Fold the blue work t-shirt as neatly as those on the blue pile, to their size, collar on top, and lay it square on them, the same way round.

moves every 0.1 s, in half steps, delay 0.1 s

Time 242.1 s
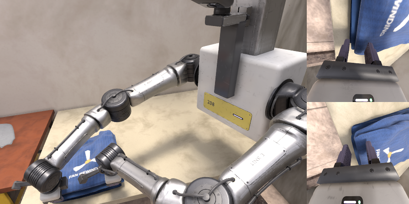C529 R405656365482592535476462589042e461592411 L453656380482592535477461589042e527607316

R500480496497500498500 L500480496497498498500
R501476498494500499500 L500476500496498500500
R500470500494500499500e485472521 L500472500494500499500e491472499
R501466503494500499497 L499466502492500497497
R498460511492500497497 L494460510492500497500
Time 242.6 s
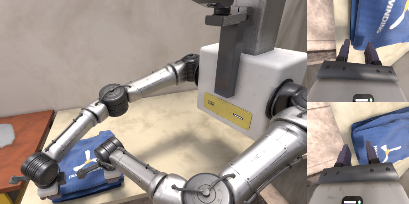C529 R405648364484594530476466591042e458586416 L453648379484594530475466591042e525600316

R495454523490498496500 L492454521490500496500
R494450536490498496500 L487450532490500496500
R493448541489500495494 L485448540489498495493
R493454541489500495500 L486454538488498497500
R494460539489500495495 L487460536489500498496
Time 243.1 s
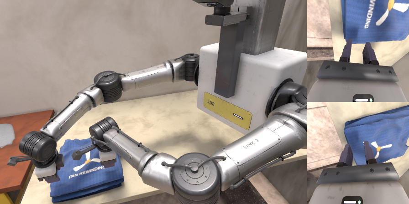C529 R403636373486597521474476593033e451578432 L450636387486597521474476593032e519591324

R493468541490500496500 L485466535490500496500
R492468540492500497496 L487468536490500496495
R490472539492498497500 L487472536492500497500
R492478535492498497496 L489476533494498499497
R494482532494500499500 L488482530494498499500
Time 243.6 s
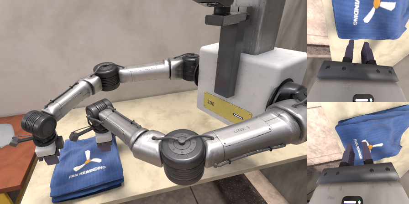C529 R402629382488598514473483595020e448575444 L447629395489598515473483595020e514586334

R495486527495500497500e497484531 L490486527494500499500
R496492518
L497496505
hold
hold
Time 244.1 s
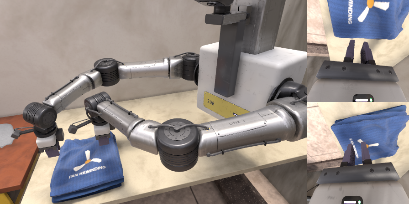C529 R401626386490599511472486595020e447572451 L445626400489599511473486595020e512583342

L500500500 B500499500
B497492500
B493480500
B488467500
L498500511 B483455500
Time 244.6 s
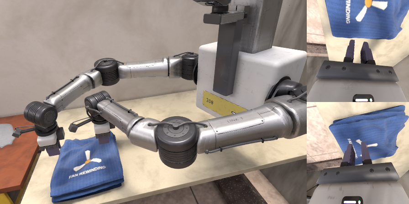C529 R399627393490599511472486595020e445572458 L444626406489599511473486595020e511583349

B480446501
B479441501
B479441501
B480446500
B482453500
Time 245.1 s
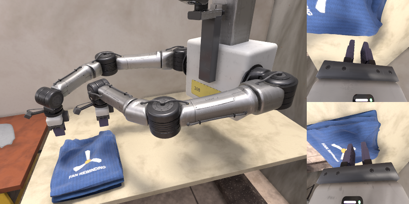C529 R393626421489599512472486595020e440572482 L437626434489599512473486595020e505583373

B486464500
B492477500
hold
hold
hold
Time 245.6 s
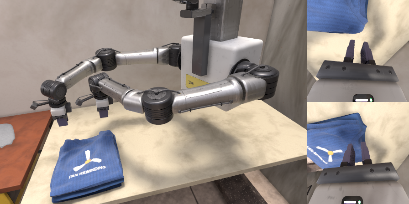C529 R390626435489599511472486595020e436572499 L434626448489599511473486595020e501583390

hold
hold
hold
hold
R501502498500500500508 L501502498500500500507
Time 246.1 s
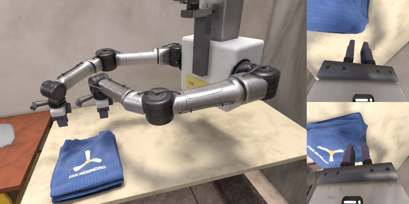C529 R390626434490599511472486595020e436572499 L434626448489599511473486595020e502583389

R503506495 L499506494
R504510490498500499520 L496510488498500499519
R508516484497500498500 L496516481497500498500
R509520482495500497535 L495520478495500497534
R510524480495500497500 L496524476495500497500
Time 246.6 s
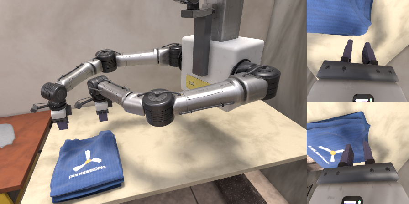C529 R391630432491599509472488595037e436574497 L433629444491599509472488595038e502584389

R510528480495500497534 L496528476495500497533
R510532480495500497500 L496532476495500497500
R509536482495500497532 L496536476495498497532
R508536484495500497500 L497538479495500497500
R507540485494500499500 L496538483495500497500
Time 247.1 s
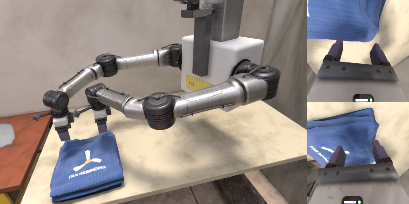C529 R394638427494600505472493596082e437580495 L432638438493600505472493596083e502588389

R505538489494500499500 L499538487495500497500
R504538493495500497500 L499538490494500499500
R503534495495500497500 L498536492494500499500
R503532495495500497500 L499532494495500497500
R501528498 L499526497
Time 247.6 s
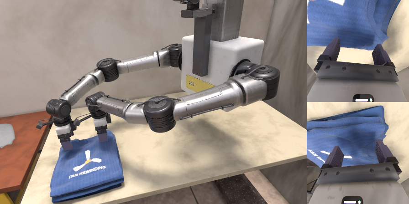C529 R395647425496600500472499596087e437585494 L432647436496600500472499596088e502592392

R501522498497500498500 L500522500498500499500
R500512500
R500504500e498494496 L500504500
Re498492496
hold
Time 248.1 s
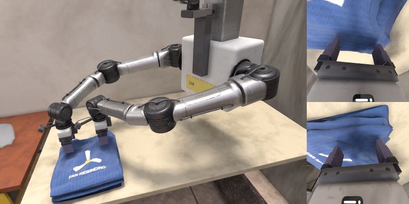C529 R395651425497600499472500596087e438587493 L432650436496600499472500596088e502594393

hold
R500504500 L500504500498498499500
R498506499501498503500 L500508500
R498510499 L500512500
R500514500500500500500 L501514498
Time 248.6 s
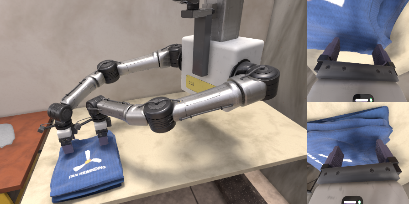C529 R395651424496600499471500596087e438587493 L432651436497600499471500596088e502594394

R500518500 L500516500e500502504
R500518500 L500518500
R500516500 L500518500
R500518500 L500518500
R500518500 L500516500
